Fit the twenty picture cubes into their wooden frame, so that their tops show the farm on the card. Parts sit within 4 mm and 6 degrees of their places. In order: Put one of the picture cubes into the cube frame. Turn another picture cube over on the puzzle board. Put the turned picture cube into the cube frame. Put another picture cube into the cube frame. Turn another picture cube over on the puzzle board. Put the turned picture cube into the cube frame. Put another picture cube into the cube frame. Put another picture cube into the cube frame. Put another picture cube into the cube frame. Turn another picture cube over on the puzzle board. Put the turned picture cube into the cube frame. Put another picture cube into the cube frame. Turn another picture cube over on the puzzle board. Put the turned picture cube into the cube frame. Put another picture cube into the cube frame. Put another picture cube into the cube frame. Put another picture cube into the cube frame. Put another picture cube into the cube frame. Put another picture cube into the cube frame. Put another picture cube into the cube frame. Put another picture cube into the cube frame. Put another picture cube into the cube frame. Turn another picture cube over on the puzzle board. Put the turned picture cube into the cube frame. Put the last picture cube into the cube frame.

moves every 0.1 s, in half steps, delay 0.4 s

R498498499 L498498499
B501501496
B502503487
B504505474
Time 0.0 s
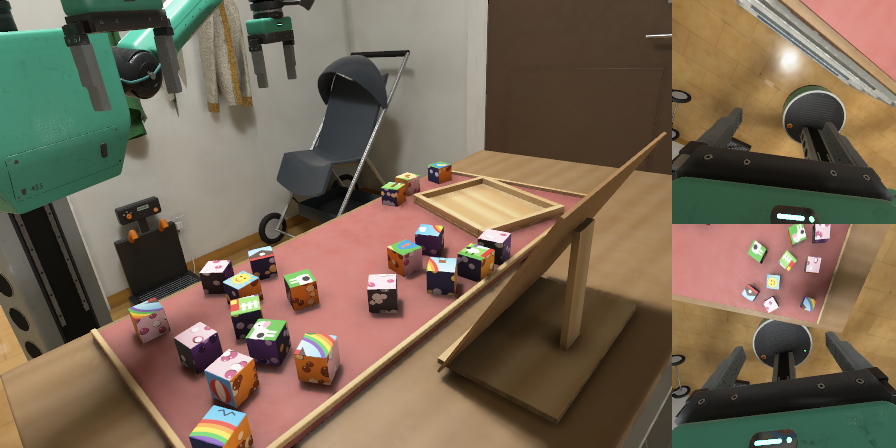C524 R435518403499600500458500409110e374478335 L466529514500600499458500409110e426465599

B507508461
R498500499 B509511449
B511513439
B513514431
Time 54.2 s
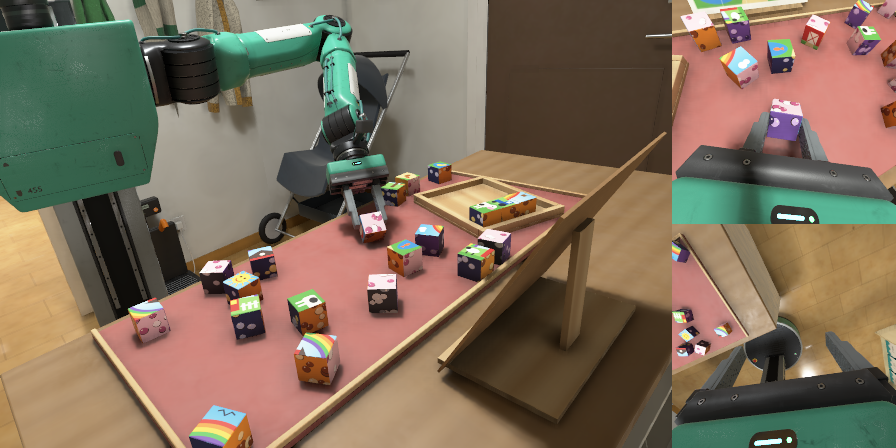C524 R376518346500600500412500453110e286484346 L508589444517567428403500478040e493513568

L498498501502500501500
L500496500513500503500
L500494500528500505500
L501494496551500511500
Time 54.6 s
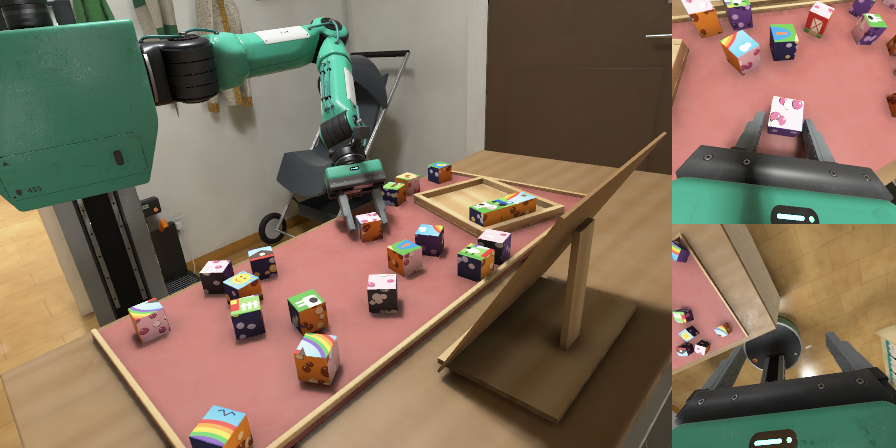C524 R376518345500600500412500453110e286484346 L508592446517568429403500477052e492514568

L501494496568500514500
L499492496577500516500
L499488496575500517500
L499488496561500512500
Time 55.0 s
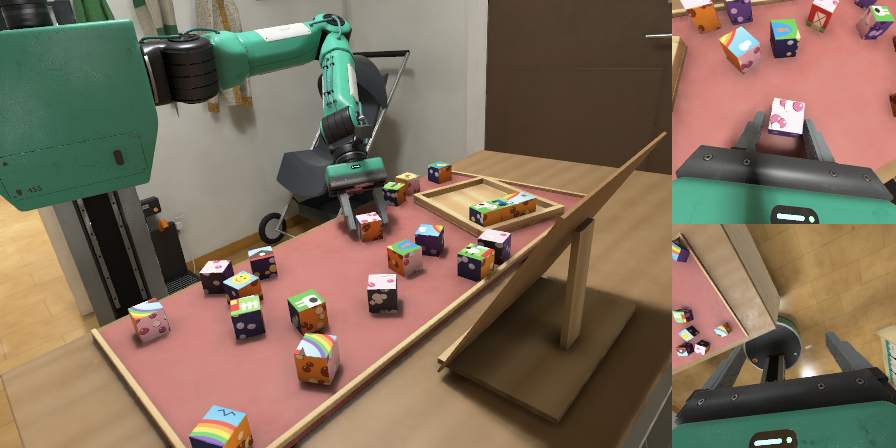C524 R376518346500600500412500453110e286484346 L508591446515578439403500477052e498510562

L499490498544500509500
L499492502524500504500
hold
hold
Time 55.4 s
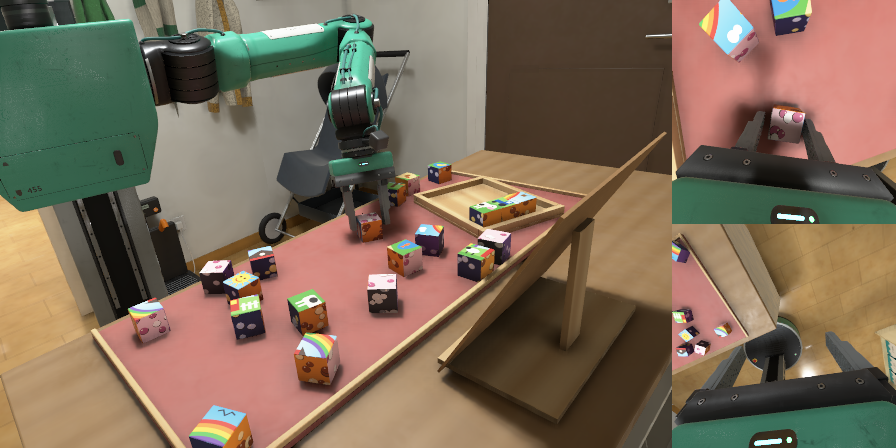C524 R376518345500600500412500453110e286484346 L508590445503599485403499477052e513516541

hold
L496500501
L495500504500502500483
hold
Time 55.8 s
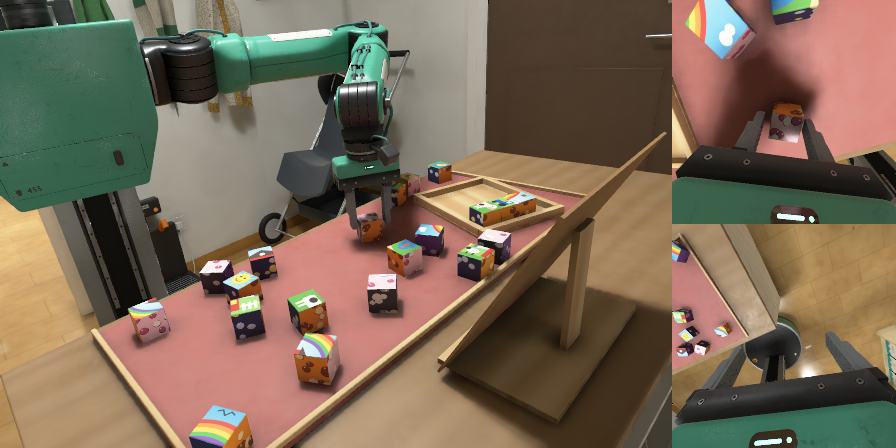C524 R376518346500600500412500453110e285484346 L508589445500600500403500477052e515518536

L497498503
hold
L497494503
L497478503
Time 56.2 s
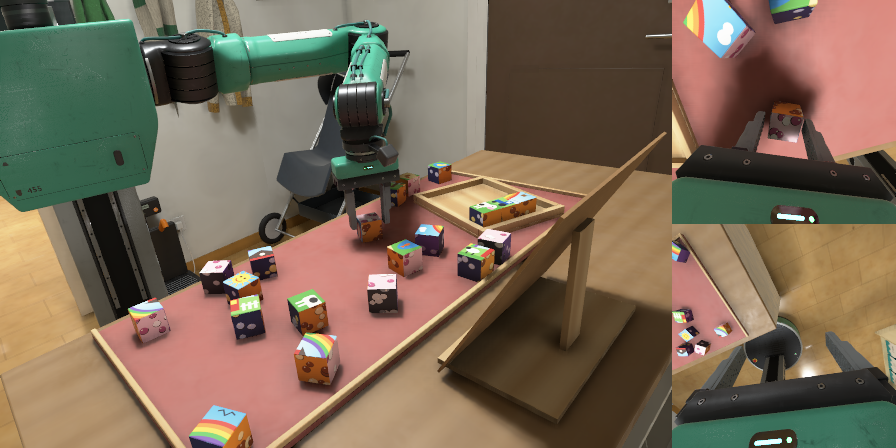C524 R376518345500600500412500453110e285484346 L508589445500600500402500478039e515518536

L498460501
L500442500
L500434500498500499500
L499446498487500497500
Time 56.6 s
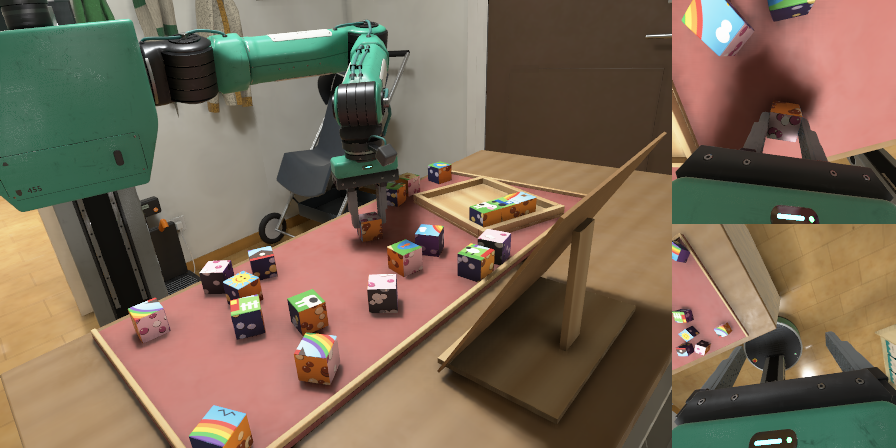C524 R376518345500600500412500453110e285484346 L508587445500600500402500478039e515517536

L498468494474500495500
Re502500499 L499486490451498488500e457488578
L502494485430498486500e433486605
L502494485419500485500e417484614
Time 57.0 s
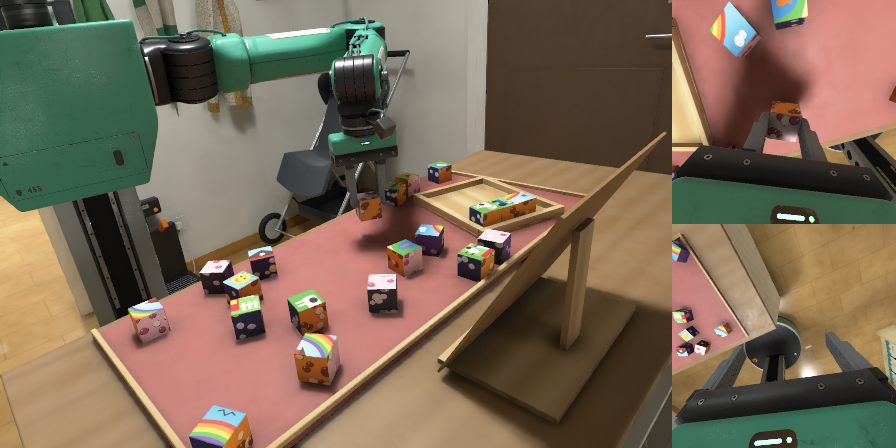C524 R376518345500600500412500453110e285484346 L508576445501600494402500478039e514516539

L501490487421500484500e418482601
L499490490436500486500e436494569
L498496492458500491500
L497528497478500496500
